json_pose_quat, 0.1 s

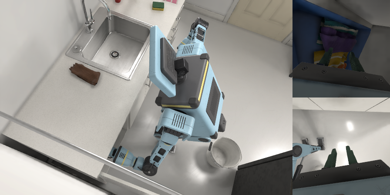R 171 -414 548, 2 1 -100, 17 -98 0, 30. L 577 439 624, 65 -6 -75, 75 -7 66, 53. Base. Camera 199 672 2173, 7 -43 -90, -95 -31 7
{"right": {"position": [0.171, -0.414, 0.548], "rotation": [0.003, -0.996, -0.087, -0.008], "gripper": 0.030}, "left": {"position": [0.577, 0.439, 0.624], "rotation": [0.259, 0.693, 0.630, 0.236], "gripper": 0.053}, "base": [0.000, 0.000, 0.000]}

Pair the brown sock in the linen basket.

{"left": {"position": [0.573, 0.438, 0.635], "rotation": [0.294, 0.679, 0.618, 0.266]}}
